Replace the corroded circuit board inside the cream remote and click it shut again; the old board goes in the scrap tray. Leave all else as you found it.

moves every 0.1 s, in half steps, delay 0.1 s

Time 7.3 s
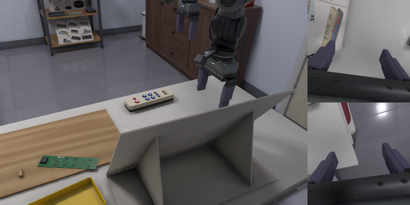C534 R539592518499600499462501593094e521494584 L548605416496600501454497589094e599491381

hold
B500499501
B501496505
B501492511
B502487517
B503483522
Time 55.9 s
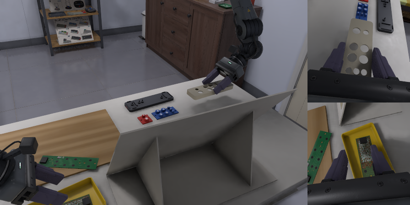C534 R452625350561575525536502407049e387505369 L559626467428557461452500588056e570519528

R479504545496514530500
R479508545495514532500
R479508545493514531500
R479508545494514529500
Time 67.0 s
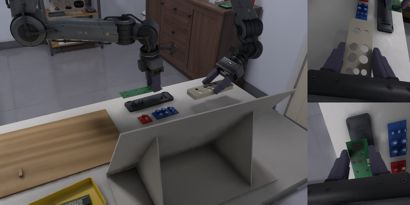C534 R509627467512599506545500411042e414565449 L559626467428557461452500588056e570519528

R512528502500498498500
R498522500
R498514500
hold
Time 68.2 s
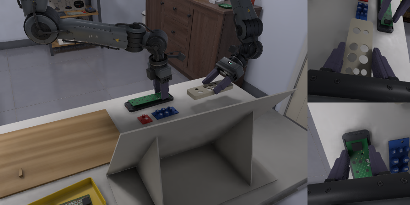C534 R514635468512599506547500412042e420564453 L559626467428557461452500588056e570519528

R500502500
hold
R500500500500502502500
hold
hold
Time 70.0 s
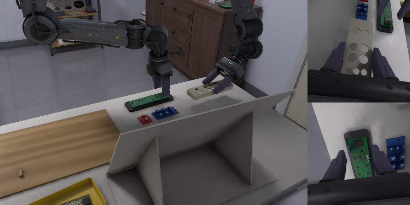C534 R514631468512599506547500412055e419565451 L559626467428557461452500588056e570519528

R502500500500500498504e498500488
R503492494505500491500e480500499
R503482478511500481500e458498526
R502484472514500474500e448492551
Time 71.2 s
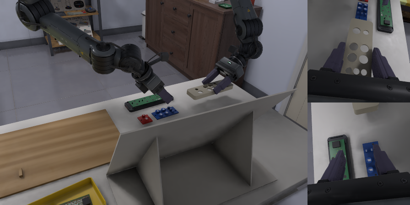C534 R516627451559575531547500412059e409561468 L559626467428557461452500588056e570519529

R503496468516498470500e519506483
R502506474514498474500
R501522478511500481500
R502520488505500491500
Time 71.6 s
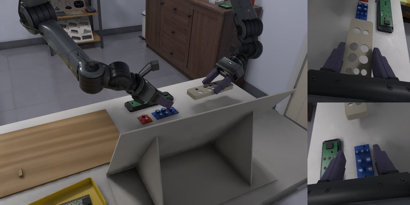C534 R517629445571559538547500412059e413562463 L559626466428557461452500588056e570519528

R501508496
R500502500
R500502500500500500500
hold
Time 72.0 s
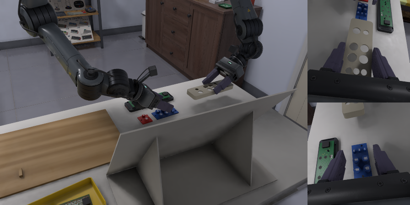C534 R517630444572558539547500412059e413563462 L559626467428557461452500588056e570519528

R500500500
R504508503
R509520507
R509524505
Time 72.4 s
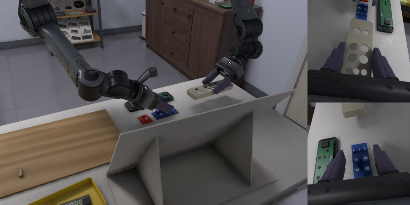C534 R517631444572558539547500412059e414563462 L559626467428557461452500588056e570519528

R506520503
R502518500
R500518500
R498512500
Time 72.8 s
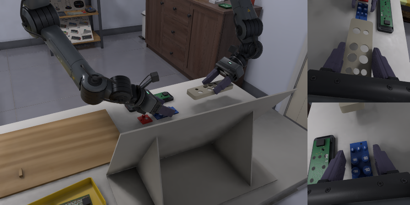C534 R518636445572557539548500412059e416563460 L559626467428557461452500588056e570519528

hold
hold
R500500500500500500496
hold
hold
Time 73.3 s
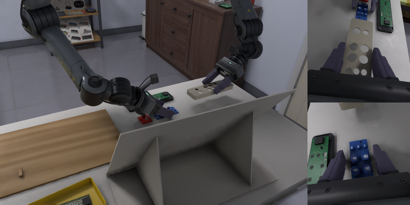C534 R518637445572558539548500412059e416563460 L559626467428557461452500588056e570519528

hold
R500500500500500500496
hold
R500500500500500500496
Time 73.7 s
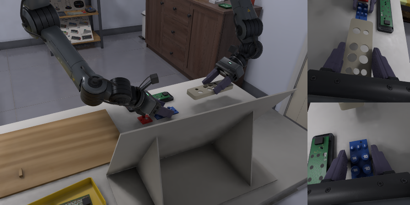C534 R518637445572558539548500412051e416563460 L559626467428557461452500588056e570519528

hold
R500500500500500500496
hold
R500500500500500500496
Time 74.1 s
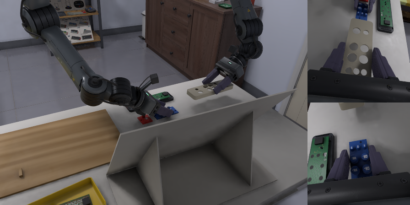C534 R518637445572558539548500412043e416563460 L559626467428557461452500588056e570519528

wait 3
R500500500500500500496
hold
hold
R500484500
R500468500
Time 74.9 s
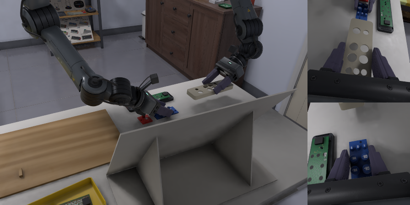C534 R518636445572558539548500412041e416563460 L559626467428557461452500588056e570519528

R497462504
R494462511
R481470532
R468480554
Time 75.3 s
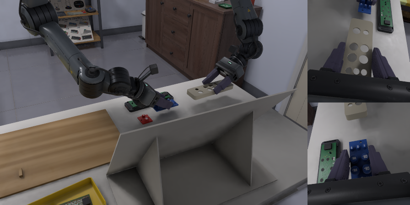C534 R517628447572558539547500412041e413562464 L559626466428557461452500588056e570519528

R455492570e439478544
R453500572500502500500e434476539
R465510549
R484518528
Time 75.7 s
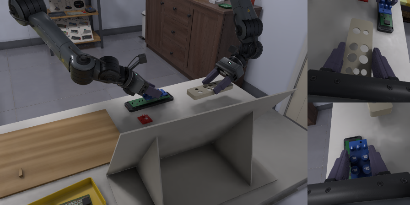C534 R507627461572558538547500412041e402558473 L559626467428557461452500588056e570519529

R497518510
R500514500
hold
R500502500
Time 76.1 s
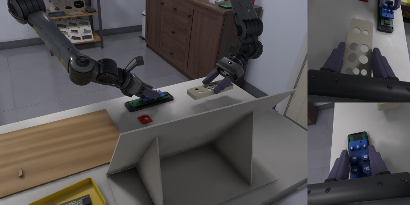C534 R506630463572558538547500412041e400557475 L559626467428557461452500588056e570519529

hold
hold
R500500502
R500502502
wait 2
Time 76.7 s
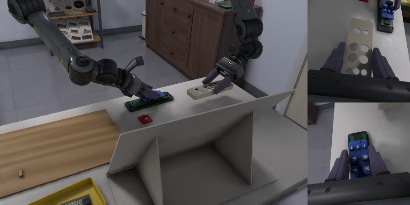C534 R506631464572558538547500412041e400557475 L559626467428557461452500588056e570519529

hold
hold
R502502500
R502504500
R500506500
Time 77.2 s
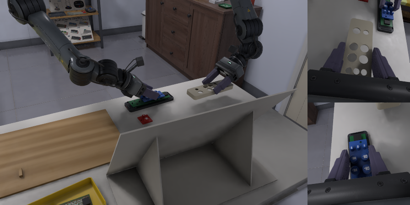C534 R507631464572558538547500412041e401557475 L559626467428557461452500588056e570519529

R500508500
R500510500
hold
hold
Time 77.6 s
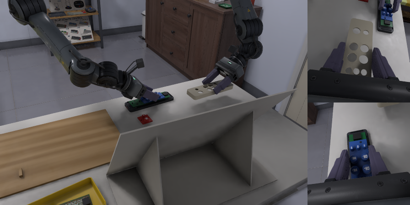C534 R507633464572558538547500412041e401557474 L559626467428557461452500588056e570519529

hold
R498500500500500500513
hold
hold
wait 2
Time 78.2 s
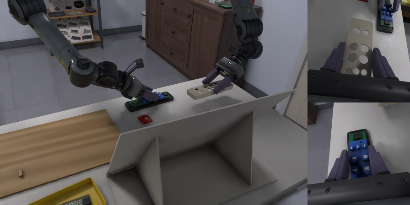C534 R506633464572558538547500412051e401557474 L559626467428557461452500588056e570519529

hold
hold
hold
R500482500
R499466494500500500504
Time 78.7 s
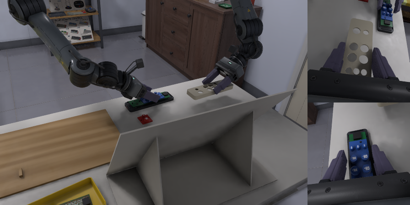C534 R506632464572558538547500412054e401557474 L559626467428557461452500588056e570519529

R494468473
R487476448
R480486426
R478496416
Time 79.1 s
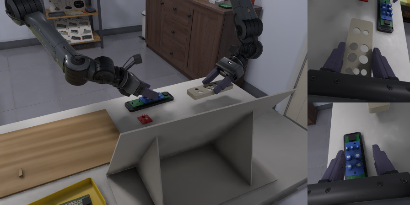C534 R504626453572558538547500412058e399558470 L559626467428557461452500588056e570519529

R478500414500498498500
R480504418
R483516437
R489526462
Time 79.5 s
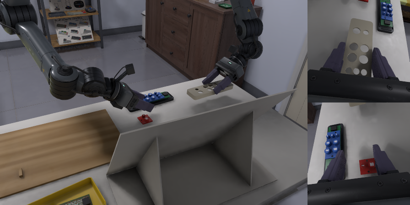C534 R499626437572557538547499412058e399561459 L559626466428557461452500588056e570519529

R496520485
hold
hold
hold
R507512505
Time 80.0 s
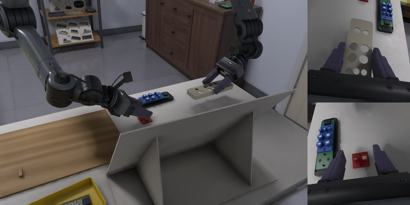C534 R499630434572557539547500412058e400562454 L559626467428557461452500588056e570519529

R511524508
R509524505
R504520503
R500518500500500502500
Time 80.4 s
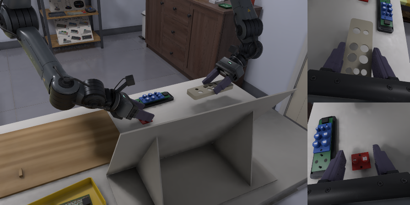C534 R500634435572557539547500412058e401563454 L559626467428557461452500588056e570519529

R500516500
hold
R500502500
R498500500500500500496
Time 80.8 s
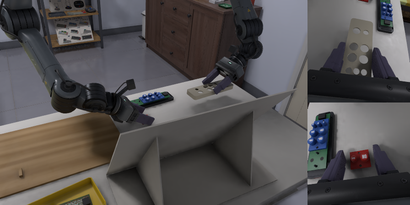C534 R500637435572558539547500412058e402563453 L559626467428557461452500588056e570519529

hold
hold
hold
hold
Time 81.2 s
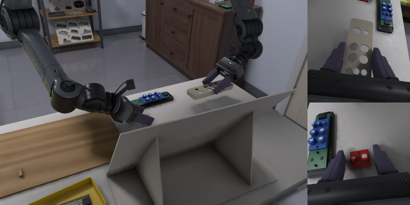C534 R500637435572558539547500412057e402563453 L559626467428557461452500588056e570519529

R500500500500500500496
hold
R500500500500500500496
hold
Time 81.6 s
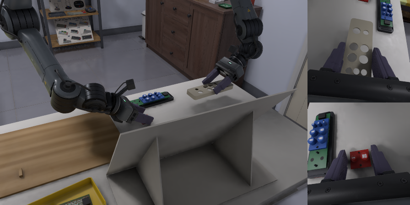C534 R500637435572558539547500412046e402563453 L559626467428557461452500588056e570519529

R500500500500500500496
hold
R500500500500500500496
hold
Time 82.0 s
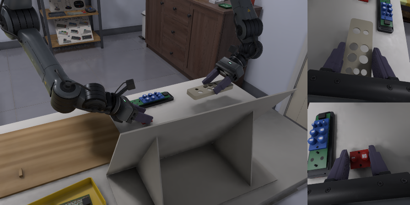C534 R500637435572558539547500412042e402563453 L559626467428557461452500588056e570519529

R500500500500500500496
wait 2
R500484500
R500468500
R499462504
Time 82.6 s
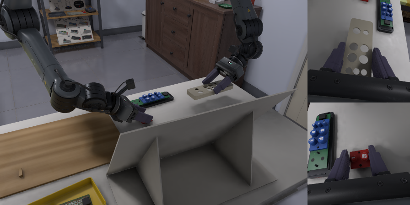C534 R500635435572558539547500412041e402563454 L559626467428557461452500588056e570519529

R496464514
R487470536
R477480559
R468490578
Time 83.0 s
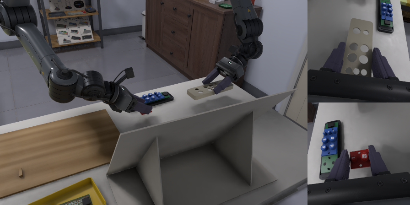C534 R499628439572558539548500412041e398561459 L559626466428557461452500588056e570519529

R466500580
R478510557
R489518531
R496518512
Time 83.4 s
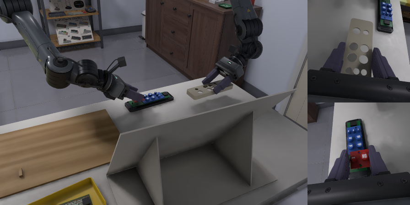C534 R492628455572558539547500412041e392555472 L559626467428557461452500588056e570519529

R498514502
hold
hold
R500500500
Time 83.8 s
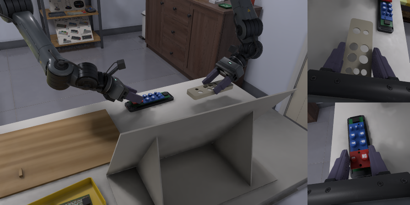C534 R492630456572557539547500412041e392555472 L559626467428557461452500588056e570519529

hold
R500502500
R500506500
R500510500
R500510500
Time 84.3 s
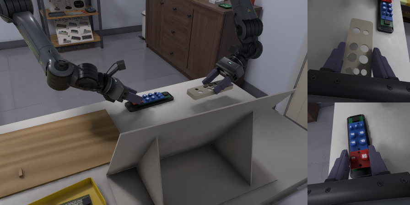C534 R492632456572558539547500412041e392556471 L559626467428557461452500588056e570519529

R500508500
R500506500
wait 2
R500502500500500500513
hold
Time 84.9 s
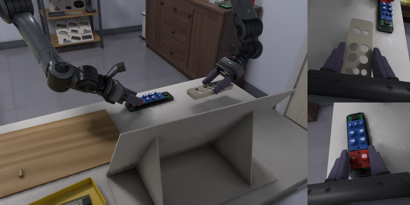C534 R492633456572557539547500412041e393556471 L559626467428557461452500588056e570519529

hold
R500500500
hold
hold
hold
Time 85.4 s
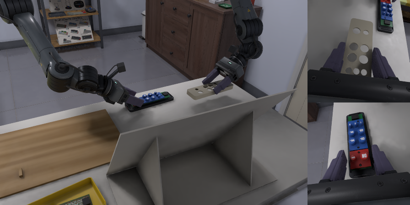C534 R492633456572557539547500412054e393556471 L559626467428557461452500588056e570519529

hold
R498478498 L460500496
R494458497 L418502492
R473452488502500500500 L402502490
R455448475502500498500 L404500490
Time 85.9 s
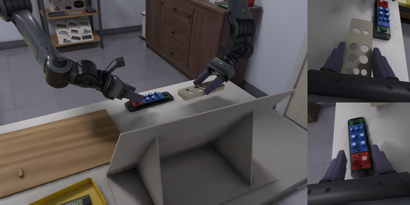C534 R490627455572557539547500412054e391555472 L547626465428557461453500588056e571518531

R439448463503500494500 L407500488500500500500
R433454462503500494500 L406500490
R455472477 L406500490
R485490494 L408500493
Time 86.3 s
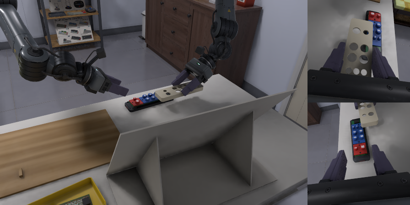C534 R477616448574555540547500412054e380551470 L523626463428557461452500588056e570520534

L410500493
L412500491
L425504491
L446506494
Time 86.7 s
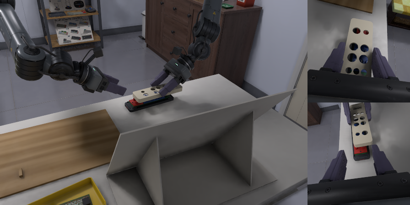C534 R477616448574555540547500412054e380551470 L506626461428557461452500588056e568523533

L474508498
R502500500 L494508499
L502506500
hold
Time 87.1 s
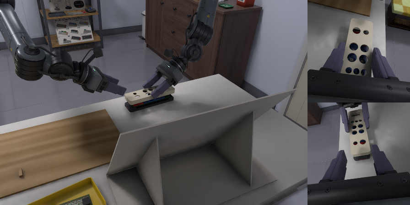C534 R477616448574555540547500412054e380551470 L501628460428557461452500588056e566526532

hold
hold
L498508500
L496514501
L496510501
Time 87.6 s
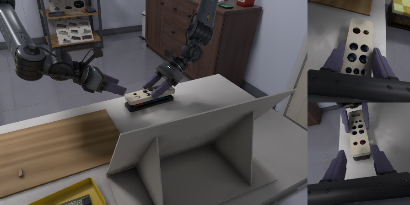C534 R477616448574555540547500412054e380551470 L501630461428557461452500588056e565527531

hold
hold
hold
hold
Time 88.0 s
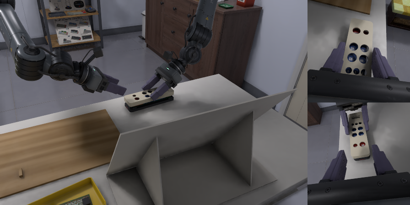C534 R477616448574555540547500412054e380551470 L500630461428557461452500588056e565527531

L502506500500502500500
L502510500
L500512498
L498510500
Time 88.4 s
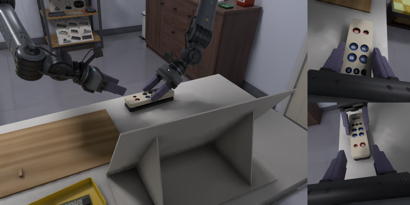C534 R477616448574555540547500412054e380551470 L501632461428557462453500588056e564528530

L498508500
L500508500
hold
L502502500500500498500
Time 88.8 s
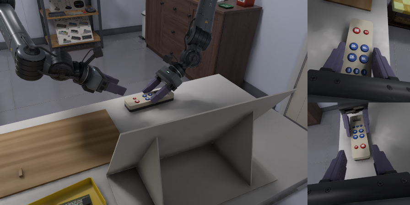C534 R477616448574555540547500412054e380551470 L501633460428557462453500588056e564529530

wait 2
L502506502
L502510502
L500514502
L500518502
L500522502
L500524500
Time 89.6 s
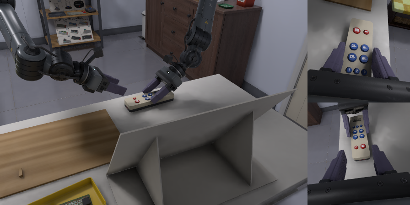C534 R477616448574555540547500412054e380551470 L501634460427557461453500588056e563530530

L500526500
hold
hold
L500518502
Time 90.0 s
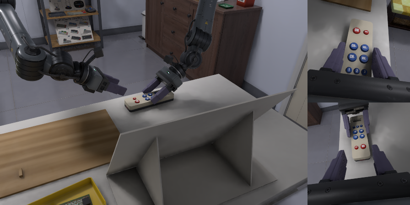C534 R477616448574555540547500412054e380551470 L501634460427556461453500588056e563530530

L500512502
L500504502
L500498500
L500492500
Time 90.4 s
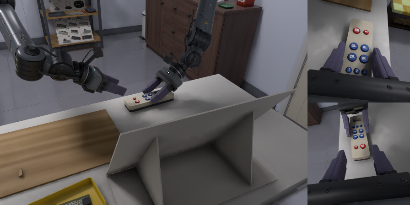C534 R477616447574555540547500412054e380551470 L501634460427556461453500588056e564529530

L502488500
L500488500
hold
hold
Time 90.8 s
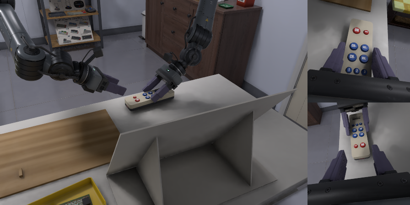C534 R477616448574555540547500412054e380551470 L501632461428558462453500588056e565528530

hold
L502504500498500502500
L502508500
L500510500499500504500
